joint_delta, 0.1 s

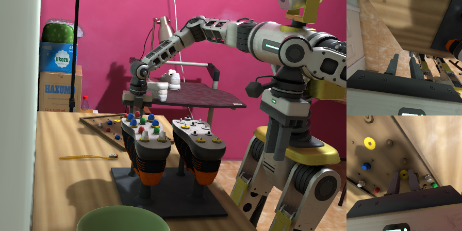R joints 82 84 -119 91 -92 53 -71, 328 -507 816, 0 0 -100, -98 20 0, 23. L joints 45 83 -34 123 -88 102 30, 330 359 1047, 0 0 -100, -14 -99 0, 30. Torso joints 460. Base. Camera 892 1043 1350, -41 -87 -28, -91 39 12

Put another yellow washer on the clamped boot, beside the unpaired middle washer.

R538542539586468580487498 L500500500500500499499500 B500500500
